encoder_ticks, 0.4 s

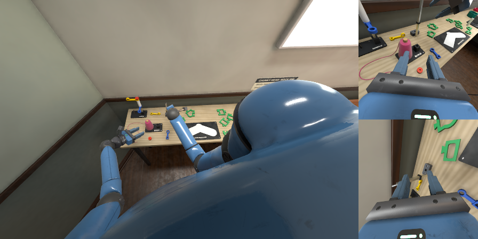R joints 4 4 100 -18 -62 -87, 598 -315 167, 63 -33 -70, -75 -4 -65, 47. L joints -7 18 66 66 -68 93, 583 -33 142, 23 -88 -42, -97 -25 0, 47. Torso joints 831. Base. Camera 89 -40 895, 46 -31 -83, -56 -83 0
2094,2091,3184,1838,1341,1059,47,1971,2248,2795,2796,1277,3106,47,831,0,0,2048

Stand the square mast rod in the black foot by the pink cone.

2052,2097,3138,1761,1420,691,47,1971,2248,2794,2796,1277,3105,47,831,0,0,2048
